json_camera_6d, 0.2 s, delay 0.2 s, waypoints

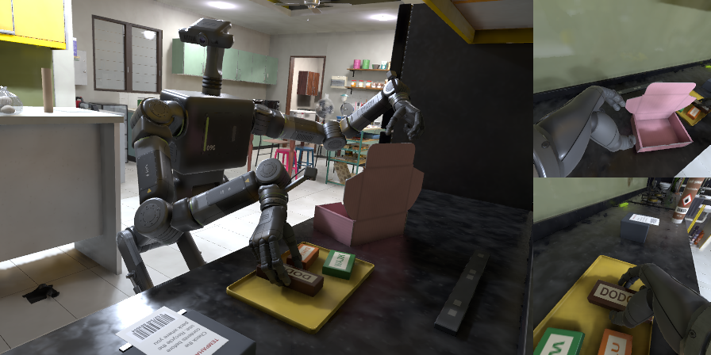R 48 190 722, 38 92 -7, -52 15 -84, 53, tips 15 13 124, 24 81 126, 6 81 125, -10 40 66, -22 39 60. L 428 -142 1151, -54 79 -30, -70 -22 68, 60, tips 15 -9 124, 24 -84 126, 6 -84 125, -10 -40 66, -21 -39 60. Base. Camera 371, 8 -97 -23
{"right": {"position": [0.048, 0.190, 0.722], "rotation": [0.766, -0.354, -0.536, -0.518, 0.153, -0.842], "gripper": 0.053, "thumb": [0.015, 0.013, 0.124], "index": [0.024, 0.081, 0.126], "middle": [0.006, 0.081, 0.125], "ring": [-0.010, 0.040, 0.066], "little": [-0.022, 0.039, 0.060]}, "left": {"position": [0.428, -0.142, 1.151], "rotation": [-0.477, -0.573, -0.667, -0.696, -0.217, 0.684], "gripper": 0.060, "thumb": [0.015, -0.009, 0.124], "index": [0.024, -0.084, 0.126], "middle": [0.006, -0.084, 0.125], "ring": [-0.010, -0.040, 0.066], "little": [-0.021, -0.039, 0.060]}, "base": [0.000, 0.000, 0.000]}

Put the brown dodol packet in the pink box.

{"right": {"position": [0.047, 0.192, 0.723], "rotation": [0.761, -0.362, -0.538, -0.521, 0.152, -0.840], "gripper": 0.031, "thumb": [0.015, 0.018, 0.124], "index": [0.024, 0.074, 0.126], "middle": [0.006, 0.074, 0.125], "ring": [-0.010, 0.040, 0.066], "little": [-0.021, 0.039, 0.059]}, "left": {"position": [0.427, -0.143, 1.151], "rotation": [-0.472, -0.576, -0.667, -0.698, -0.217, 0.682], "gripper": 0.060, "thumb": [0.015, -0.009, 0.124], "index": [0.024, -0.084, 0.126], "middle": [0.006, -0.084, 0.125], "ring": [-0.010, -0.040, 0.066], "little": [-0.021, -0.039, 0.059]}, "base": [0.000, 0.000, -0.001]}
